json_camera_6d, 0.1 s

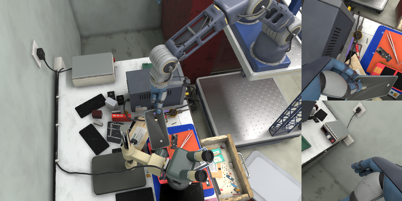R 85 -476 1189, 0 54 84, -98 15 -10, 81, tips 13 -10 103, 18 89 104, 3 90 105, -11 90 102. L 28 36 927, -10 97 20, 5 21 -98, 0, tips 13 -35 104, 20 -45 104, 4 -44 104, -9 -36 47. Camera 1759, 0 -54 -84
{"right": {"position": [0.085, -0.476, 1.189], "rotation": [0.184, 0.829, -0.529, -0.983, 0.155, -0.099], "gripper": 0.081, "thumb": [0.013, -0.010, 0.103], "index": [0.018, 0.089, 0.104], "middle": [0.003, 0.090, 0.105], "ring": [-0.011, 0.090, 0.102]}, "left": {"position": [0.028, 0.036, 0.927], "rotation": [0.994, 0.090, 0.070, 0.049, 0.208, -0.977], "gripper": 0.000, "thumb": [0.013, -0.035, 0.104], "index": [0.020, -0.045, 0.104], "middle": [0.004, -0.044, 0.104], "ring": [-0.009, -0.036, 0.047]}}

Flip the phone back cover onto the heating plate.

{"right": {"position": [0.087, -0.483, 1.192], "rotation": [0.184, 0.828, -0.529, -0.983, 0.155, -0.099], "gripper": 0.081, "thumb": [0.013, -0.010, 0.103], "index": [0.018, 0.089, 0.104], "middle": [0.003, 0.090, 0.105], "ring": [-0.011, 0.090, 0.102]}, "left": {"position": [0.019, 0.010, 0.904], "rotation": [0.963, 0.103, 0.248, 0.220, 0.229, -0.948], "gripper": 0.000, "thumb": [0.013, -0.047, 0.099], "index": [0.019, -0.040, 0.103], "middle": [0.005, -0.040, 0.102], "ring": [-0.009, -0.036, 0.047]}}
